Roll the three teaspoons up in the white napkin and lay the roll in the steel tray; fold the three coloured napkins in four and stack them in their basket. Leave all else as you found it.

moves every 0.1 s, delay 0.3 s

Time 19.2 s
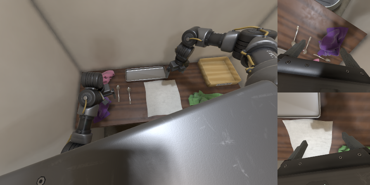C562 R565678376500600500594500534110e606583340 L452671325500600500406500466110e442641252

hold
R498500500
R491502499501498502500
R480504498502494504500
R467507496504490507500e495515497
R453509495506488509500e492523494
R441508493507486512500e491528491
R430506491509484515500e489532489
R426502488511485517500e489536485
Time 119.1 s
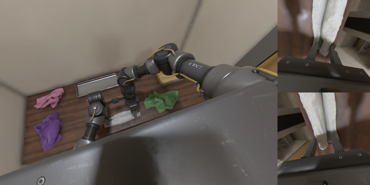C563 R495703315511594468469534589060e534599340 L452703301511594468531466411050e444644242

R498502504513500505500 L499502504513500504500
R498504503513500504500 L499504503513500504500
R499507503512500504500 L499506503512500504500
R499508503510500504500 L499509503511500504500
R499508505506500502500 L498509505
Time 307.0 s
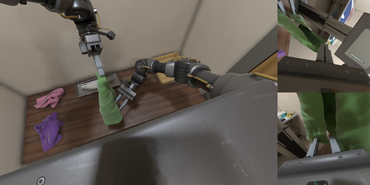C562 R471670312441529425421500562034e556613335 L468599319524559423538421451002e433519307

R514499506499509500500
R518500508499512499500
R518500508500513499500
R517499506500514500500
R515500502500515500500
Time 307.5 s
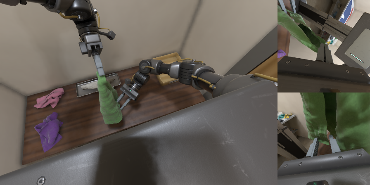C562 R475669314435529430427500568034e569617331 L468599319524559423538421451002e433519307

R514500498500515500500
R510499495500512500500
R508500494500509500500
R504500496
hold
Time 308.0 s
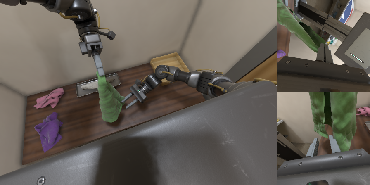C562 R483669316420530448446501584034e589623319 L468599319524559423538421451002e433519307

hold
hold
hold
hold
hold
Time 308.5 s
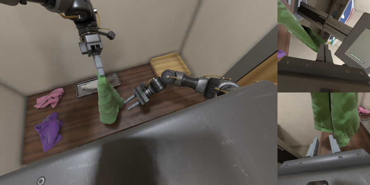C562 R485669314417530453451501587034e592624316 L468599319524559423538421451002e433519307

hold
hold
hold
hold
R497500499
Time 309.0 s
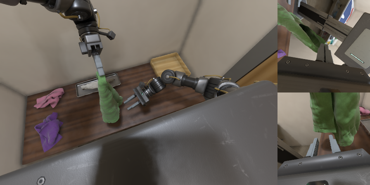C562 R485669314417530453451501587034e592624317 L468599319524559423538421451002e433519307

R493500498
R489500497500501501500
R487500497
R488500496
R491500498
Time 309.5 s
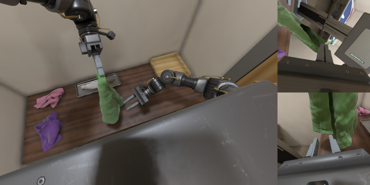C562 R482669314417530453451500587034e590625316 L468599319524559423538421451002e433519307

hold
R498500500
hold
hold
hold
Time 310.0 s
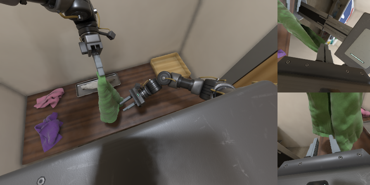C562 R479670313416529453451500587034e588626316 L468599319524559423538421451002e433519307

hold
hold
hold
hold
hold
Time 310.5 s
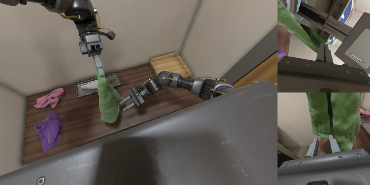C562 R478669313416529454451500587034e588626316 L468599319524559423538421451002e433519307

hold
hold
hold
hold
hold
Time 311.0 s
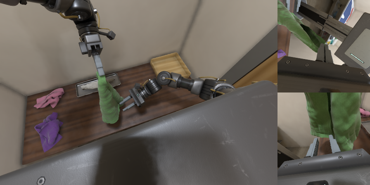C562 R478669313416529454451500587034e588626316 L468599319524559423538421451002e433519307

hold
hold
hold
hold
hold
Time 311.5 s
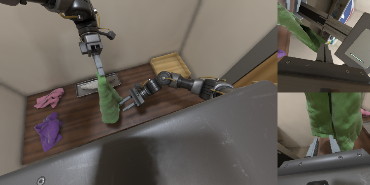C562 R478669313416529454451500587034e588626316 L468599319524559423538421451002e433519307

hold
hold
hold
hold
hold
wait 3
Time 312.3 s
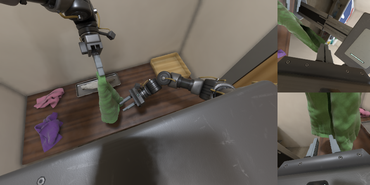C562 R478669313416529454451500587034e588626316 L468599319524559423538421451002e433519307

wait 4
R499500501500499500506
R498500503
R497500505501498500500
R497501506500498500500
R497500507500498500500
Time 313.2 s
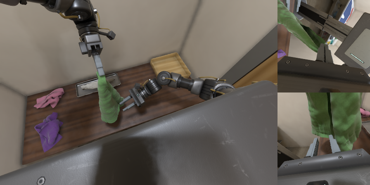C562 R478669313417529453451500587040e587626317 L468599319524559423538421451002e433519307

R497500506500498500500
R497500505501498500500
R497500504500498500500
hold
hold
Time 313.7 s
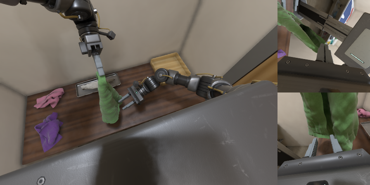C562 R477670316418529450448500585040e583624321 L468599319524559423538421451002e433519307

hold
hold
hold
hold
R499500500500498500500
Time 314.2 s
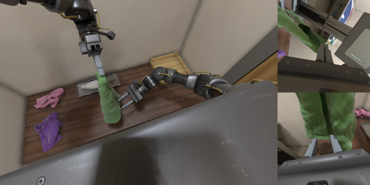C562 R476670317419529449447500585040e581624321 L468599319524559423538421451002e433519307

R498500500500496500500
R497500500500493500500
R497500499500491500500
R496500499500490500500
R497500499500490500500
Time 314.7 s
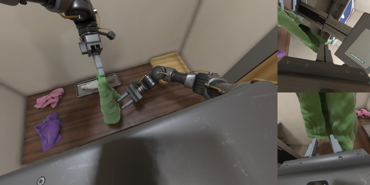C562 R476670317422529445442500582040e578622324 L468599319524559423538421451002e433519307

R497500498501490500500
R498500497501490500500
R498500497500490499500
R498500497500490499500
R498500497500490500500
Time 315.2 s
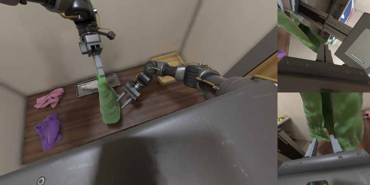C562 R474670316433529432429499570040e566617332 L468599319524559423538421451002e433519307

R498500497500490500500
R498500497500490500500
R498499497500490500500
R498499498500491500500e472483505
R499500499501494500500
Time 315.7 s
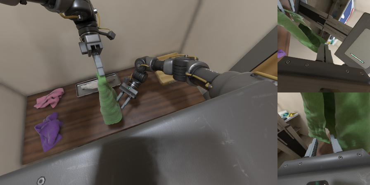C562 R473670315445529421418500557040e550609337 L468599319524559423538421451002e433519307

hold
R501500499500499500500
hold
hold
hold
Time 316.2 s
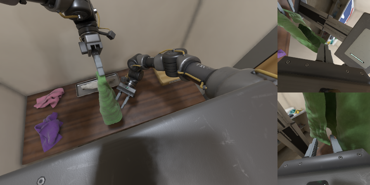C562 R473670314453530417413499549040e542604339 L468599319524559423538421451002e433519307

hold
hold
hold
hold
hold
hold
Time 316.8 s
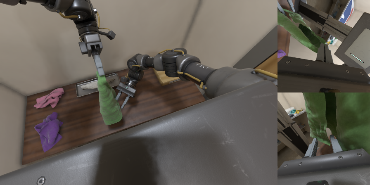C562 R473670314453530417413500549040e542604339 L468599319524559423538421451002e433519307

hold
R499500498500500500493
R498500497
R498500496
R498499497500500500493
R499500498
R499500499500500500493
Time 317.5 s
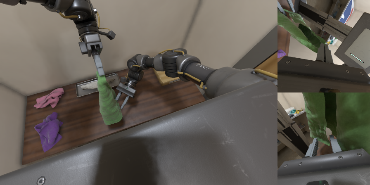C562 R473670314453530417413499549033e542605338 L468599319524559423538421451002e433519307

hold
R500500500500500500493
hold
R500500500500500500496
hold
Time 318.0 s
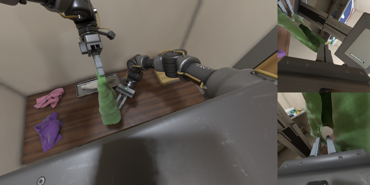C562 R472670313453530417413500549012e542605338 L468599319524559423538421451002e433519307

R500499499500500500497
hold
hold
R500500500
hold
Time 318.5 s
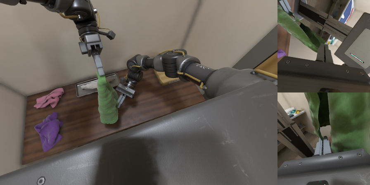C562 R472670313453530417413500549002e542605338 L468599319524559423538421451002e433519307

R500500500500500500504
hold
hold
hold
hold
hold
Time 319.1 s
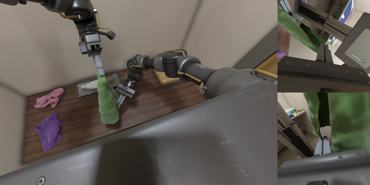C562 R472670313453529417413500549002e542605338 L468599319524559423538421451002e433519307

hold
R502498504502501498500 L497498501503500499500
R504494510504503496500 L493495502505499497500
R507490517505504494500 L488492503508498495500
R510488521507506493500 L485492503510497494500
R510486524508507492500 L483492505512497493500
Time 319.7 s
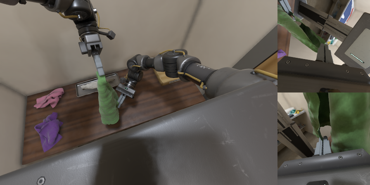C562 R473669314453532418413500550002e545605339 L467598319525561425538422450002e430517306

R511485524508507492500 L482493505512497493500
R510484524508507492500 L482494506513497493500
R511484524508507492500 L482495507513497493500
R510483523508507491500 L483497507512497493500
R510483522508507491500 L483499508512497493500
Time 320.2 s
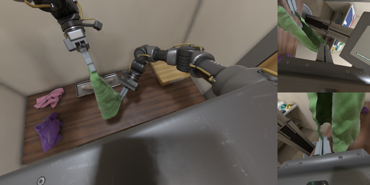C562 R478663325450548428420504559002e561601344 L459595321535570438532429437002e412511299

R510483521508507491500 L483501508512497493500
R511482521508507492500e516480508 L482502508513497493500e467505484
R511481521509507491500e515475510 L482504509513496493500e465510484
R512481520509507491500e513475509 L481505510513496493500e466514484
R511480519509507491500e510477508 L481507510512497493500e469514485
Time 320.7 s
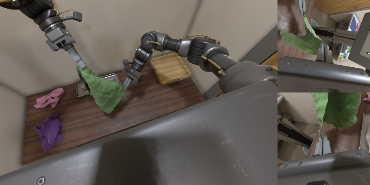C562 R483654337450565443429507570002e571593347 L451594325547577457527440425002e395510291

R510480519508506491500e508475507 L482507510513497494500
R510480519508507491500e505471509 L484508511513497493500
R509481518508507491500e503468509 L486508511513497493500e473518484
R507481517509507491500e501466509 L487509511512497493500e474523486
R506481516509507491500e497466508 L487510510512496493500
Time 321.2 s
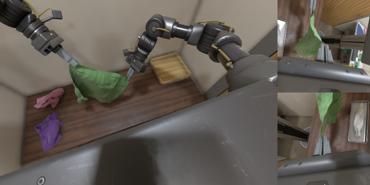C562 R489644347456580460439506579002e576580352 L441598331559578478526456414002e380517283

R504482515508507491500e493467507 L488511510513496493500
R504482516508507491500e491465506 L489513511513497493500
R504482515508506491500e490465504 L491515510513497493500
R504482515509507491500e488465502 L491518511513497493500
R503482514509507491500e486465503 L492520510513496493500
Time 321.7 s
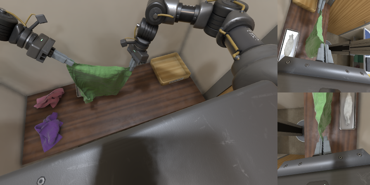C562 R492635356465591478450502587002e574563356 L435603336569572498526472408002e368528276

R502482514509507491500e483463501 L492521510513496493500
R503484513508507491500e481466499 L493524509512497493500
R501482513508507492500e481467498 L493521510512497493500
R501487510507506493500e481473497 L495521508510497494500
R501490507505504495500e485479497 L497516507508498496500
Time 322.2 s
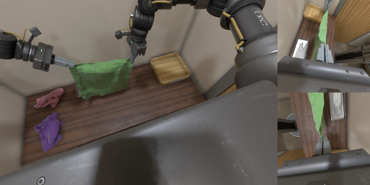C562 R494624364480598498462494592002e566544357 L430613342578560519530492405002e361542270

R501495503503502497500e491489498 L500508504505499498500
Re498498500
hold
hold
R500500500 L500501499
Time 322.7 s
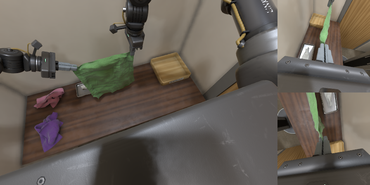C562 R494620367488599507467490594002e561536356 L429620345581552528532501405002e359551269

hold
hold
L499500499
R500500500
hold
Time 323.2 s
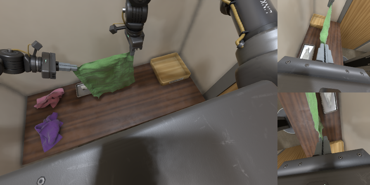C562 R494621367488599507467490594002e561536356 L429621345581552528532501405002e359551269

hold
hold
hold
hold
hold
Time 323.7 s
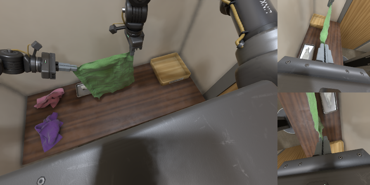C562 R494621367488599507467490594002e560536356 L428621345581552528532501405002e359551268

hold
hold
hold
hold
hold
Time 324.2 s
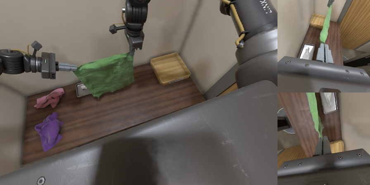C562 R494621367488599507467490594002e560536356 L429621345581552528532501405002e359551268

hold
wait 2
R500505500 L500505500
R501512499 L500512499
R502520499 L500520499499500500500
R503524498500501501500 L500523498
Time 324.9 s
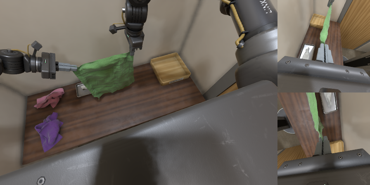C562 R494621367488599507467490594002e560537356 L429621345581552528532501405002e359552269

R504525493 L503524493501501501500
R505522487502500501500 L505521487504502501500
R507516481503500501500 L507516481505502501500
R508513478503500502500 L507514477505502501500
R508513476502500501500e505507500 L508513475504503502500
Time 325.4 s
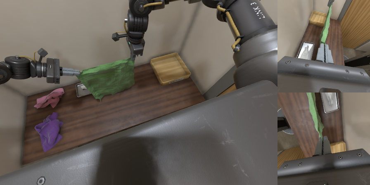C563 R495632365487599507468489594002e562545356 L429631343581553527531501405002e360558269

R507515477502500501500 L508515477503503501500e494513487
R507516479 L507516480502502501500
R507517480501500500500 L506517480
R507518480501500500500 L507517480501501501500
R507517480502500501500 L507517480
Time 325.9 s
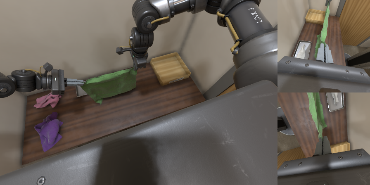C562 R499639354485598512468484594002e564549357 L433639332581552527527509404002e357563264

R507517480 L507517479502501500500
R507518480501500501500 L507518479502501500500
R507518480501500500500 L507519480
R507519480501500500500 L507518481e499518489
R507518480 L507518480
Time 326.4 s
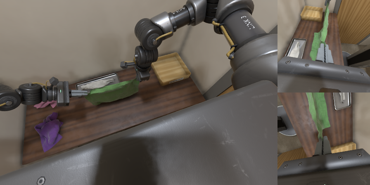C562 R502648344484598514468482593002e564557357 L436648321581552527525511404002e356569260

R507519479499500500500 L506519479
R507519480 L507519479499500500500
R507519480499500499500 L507518481499499500500
R508519480499500499500 L508519481499499500500
R507519481498500499500e496516497 L507519481499499500500
